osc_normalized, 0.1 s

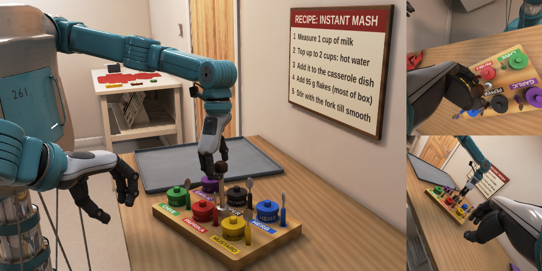R 476 -302 233, 18 30 -94, 47 81 34, 28, tips 15 26 125, 24 68 125, 6 69 125. L 577 55 165, 19 44 -88, 23 85 47, 40, tips 15 -20 124, 24 -74 125, 6 -75 125. Base. Camera 762 -817 530, -24 92 -31, 97 23 -5

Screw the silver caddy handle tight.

[0.000, 0.000, 0.000, 0.000, 0.000, 0.000, 0.42, 0.000, 0.000, 0.000, 0.000, 0.000, 0.000, 0.000, 0.000, 0.000, 0.000, 0.000, 0.000, 0.005, 0.002, 0.333, 0.17, 0.000, 0.000, 0.000, 0.000, 0.000, 0.000, 0.000, 0.000, 0.000, 0.000, 0.000, 0.000]
